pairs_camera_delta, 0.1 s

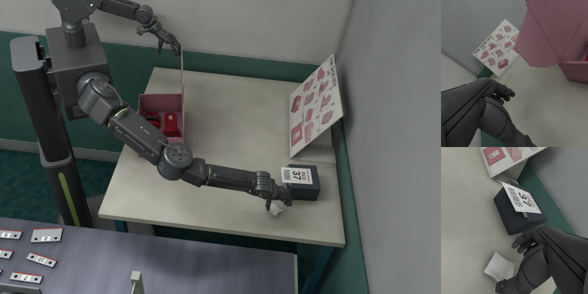R 203 209 1504, -2 73 68, 86 -34 39, 57, tips 12 5 105, 18 74 105, 3 74 105, -11 75 102, -23 76 91. L -238 -427 1887, 4 72 69, -95 -18 26, 81, tips 13 8 104, 18 -87 105, 4 -87 105, -11 -87 102, -23 -86 87. Base. Camera 2045, 6 -70 -71

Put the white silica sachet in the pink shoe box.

R: position x=-2 y=+7 z=+6 rotation rx=+1.2 ry=-1.5 rz=-1.3 grip=+4 thumb thumb_x=+0 thumb_y=-2 thumb_z=+0 index index_x=+0 index_y=+2 index_z=+0 middle middle_x=+0 middle_y=+2 middle_z=+0 ring ring_x=+0 ring_y=+2 ring_z=+0 little little_x=+0 little_y=+1 little_z=+0 | L: position x=+0 y=+0 z=+0 grip=-1 thumb thumb_x=+0 thumb_y=+0 thumb_z=+0 index index_x=+0 index_y=+0 index_z=+0 middle middle_x=+0 middle_y=+0 middle_z=+0 ring ring_x=+0 ring_y=+0 ring_z=+1 little little_x=+0 little_y=+0 little_z=+1 | base forward=+0 left=+0 turn_left=+0.0
